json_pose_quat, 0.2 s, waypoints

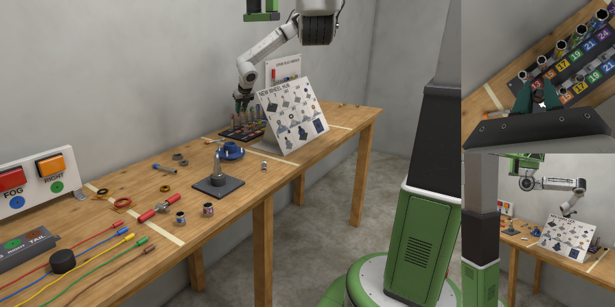R 809 -203 128, 41 -24 -88, -51 -86 0, 25. Base. Camera -145 1046 567, 58 -71 -40, -78 -62 -5
{"arm": {"position": [0.809, -0.203, 0.128], "rotation": [0.062, 0.936, -0.255, 0.235], "gripper": 0.025}, "base": [0.000, 0.000, 0.000]}

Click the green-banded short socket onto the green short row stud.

{"arm": {"position": [0.795, -0.248, 0.127], "rotation": [0.082, 0.911, -0.332, 0.229], "gripper": 0.000}}
